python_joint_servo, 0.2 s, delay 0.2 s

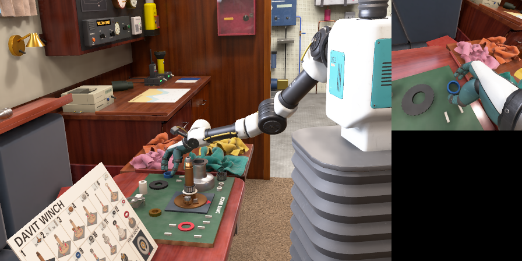R joints 21 36 48 22 -33 54, 498 -615 46, 36 19 -91, 47 -88 0, 51, tips 15 14 124, 23 80 126, 6 80 125, -10 40 66, -21 39 59. Torso joints 405. Base. Camera 478 971 677, -6 -96 -28, -100 7 -4
arm.servo_j([0.363, 0.622, 0.830, 0.383, -0.571, 0.947])
arm.gripper.move(0.051)
arm.move_thumb(0.015, 0.014, 0.124)
arm.move_index(0.023, 0.080, 0.126)
arm.move_middle(0.006, 0.080, 0.125)
arm.move_ring(-0.010, 0.040, 0.066)
arm.move_little(-0.021, 0.039, 0.059)
torso.move(0.405)
base.move(0.000, 0.000, 0.000)

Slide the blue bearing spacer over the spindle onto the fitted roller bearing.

arm.servo_j([0.400, 0.600, 0.743, 0.379, -0.519, 0.909])
arm.move_thumb(0.014, 0.014, 0.124)
arm.move_middle(0.006, 0.080, 0.126)
arm.move_ring(-0.010, 0.040, 0.065)
